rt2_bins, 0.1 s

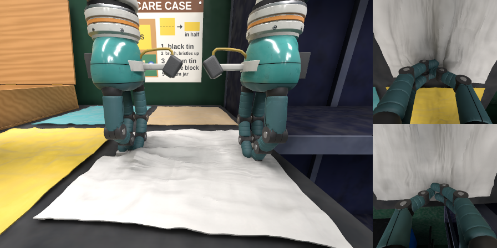R 389 -105 17, 0 0 -100, 100 -3 0, 0, tips 0 -8 145, 12 0 146, -12 7 146. L 399 88 17, 1 0 -100, -100 3 -2, 0, tips 0 -3 139, 12 0 143, -12 0 143. Base. Head 0 17. Camera 181 0 120, 96 0 -29, 0 -100 0

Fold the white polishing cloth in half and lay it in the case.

0 128 128 131 128 128 128 248 128 128 128 128 128 128 128 128 128 128 128 128 128 128 128 255 128 128 128 128 128 128 128 128 128 128 128 128 128 128
